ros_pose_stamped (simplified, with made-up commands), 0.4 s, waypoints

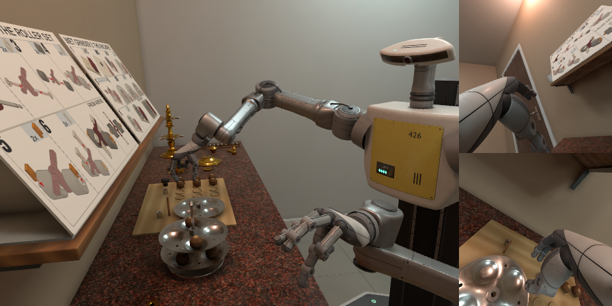R 617 -556 131, 0 0 -100, 84 -54 0, 47, tips 13 19 134, 26 83 135, 7 83 135, -11 44 71. L 722 212 237, 89 2 -46, -44 -23 -87, 104, tips 9 10 133, 25 -111 135, 7 -113 136, -11 -44 71. Base. Camera 1027 575 558, -46 -85 -27, -87 49 -5
right_pose: {position: {x: 0.6171, y: -0.5561, z: 0.1308}, orientation: {x: -0.878, y: -0.480, z: -0.002, w: 0.001}}
right_gripper: {position: 0.0473}
right_thumb: {thumb_x: 0.0134, thumb_y: 0.0193, thumb_z: 0.1341}
right_index: {index_x: 0.0256, index_y: 0.0829, index_z: 0.1353}
right_middle: {middle_x: 0.0072, middle_y: 0.0828, middle_z: 0.1349}
right_ring: {ring_x: -0.0106, ring_y: 0.0437, ring_z: 0.0713}
left_pose: {position: {x: 0.7219, y: 0.2125, z: 0.2375}, orientation: {x: -0.673, y: 0.525, z: -0.402, w: 0.331}}
left_gripper: {position: 0.1037}
left_thumb: {thumb_x: 0.0087, thumb_y: 0.0103, thumb_z: 0.1326}
left_index: {index_x: 0.0254, index_y: -0.1109, index_z: 0.1354}
left_middle: {middle_x: 0.0065, middle_y: -0.1132, middle_z: 0.1356}
left_ring: {ring_x: -0.0107, ring_y: -0.0437, ring_z: 0.0710}
base: {forward: 0.0000, left: 0.0000, turn_left: 0.000}

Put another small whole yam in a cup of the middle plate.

right_pose: {position: {x: 0.5356, y: -0.6853, z: 0.1108}, orientation: {x: -0.924, y: -0.383, z: 0.000, w: -0.001}}
right_gripper: {position: 0.0466}
right_thumb: {thumb_x: 0.0131, thumb_y: 0.0192, thumb_z: 0.1341}
right_index: {index_x: 0.0256, index_y: 0.0830, index_z: 0.1352}
right_middle: {middle_x: 0.0071, middle_y: 0.0827, middle_z: 0.1348}
right_ring: {ring_x: -0.0106, ring_y: 0.0440, ring_z: 0.0708}
left_pose: {position: {x: 0.7221, y: 0.2126, z: 0.2373}, orientation: {x: -0.673, y: 0.525, z: -0.402, w: 0.331}}
left_thumb: {thumb_x: 0.0086, thumb_y: 0.0103, thumb_z: 0.1331}
left_index: {index_x: 0.0261, index_y: -0.1128, index_z: 0.1346}
left_middle: {middle_x: 0.0061, middle_y: -0.1127, middle_z: 0.1358}
left_ring: {ring_x: -0.0107, ring_y: -0.0436, ring_z: 0.0708}
base: {forward: 0.0000, left: -0.0001, turn_left: 0.000}
